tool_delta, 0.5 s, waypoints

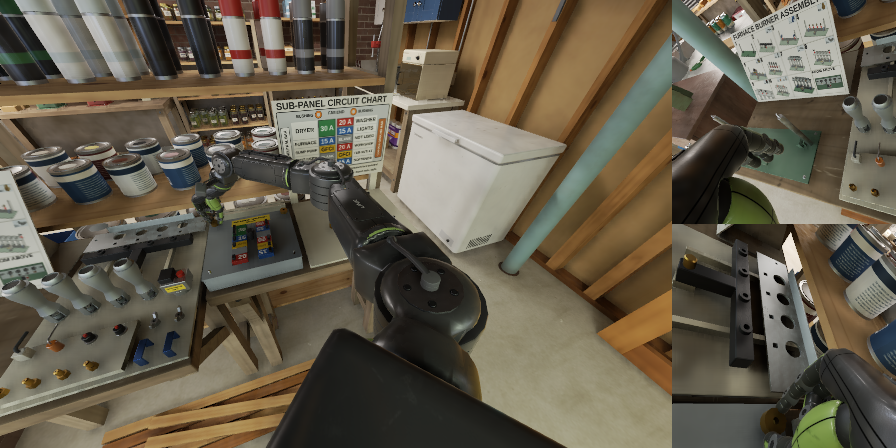R -381 445 546, -1 100 -3, -98 0 21, 9, tips 14 29 125, 15 63 126, 6 45 70, -10 42 62, -22 41 56. L -548 212 60, 0 100 0, 88 0 -48, 96, tips 15 12 123, 21 -106 124, 4 -106 125, -13 -107 122, -28 -104 102. Base. Head -61 40. Camera 1357, 0 64 77, 100 0 0

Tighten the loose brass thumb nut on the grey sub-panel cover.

R500501499500500500503t489500500i511502500m500500500r500500500l500500500 L499500500500500500500 B500500500
